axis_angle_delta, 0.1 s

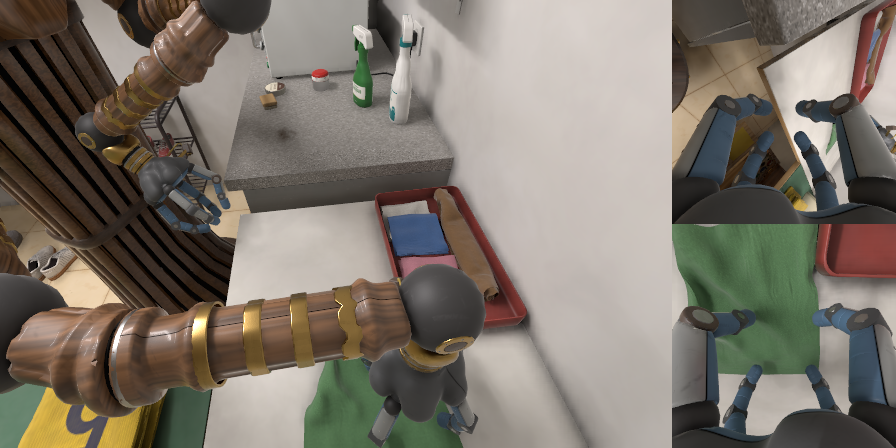R 867 -281 859, 0 0 -100, 95 -32 0, 112, tips 0 -66 179, 65 0 179, 0 66 179, -66 0 179. L 345 -51 885, 67 6 -74, 46 75 48, 53, tips 0 36 179, 36 0 179, 0 -37 179, -36 0 179. Base. Camera 834 -444 1419, -26 62 -74, 94 33 -5

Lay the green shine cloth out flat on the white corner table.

right position: -0.9 0.6 0.0; rotation: 0.58 0.81 0.08 0.3; gripper: 11.2; thumb: 0.0 0.0 0.0; index: 0.0 0.0 0.0; middle: 0.0 0.0 0.0; ring: 0.0 0.0 0.0
left position: 0.0 0.0 0.0; gripper: 5.3; thumb: 0.0 0.0 0.0; index: 0.0 0.0 0.0; middle: 0.0 0.0 0.0; ring: 0.0 0.0 0.0
base: 0.0 0.0 0.0
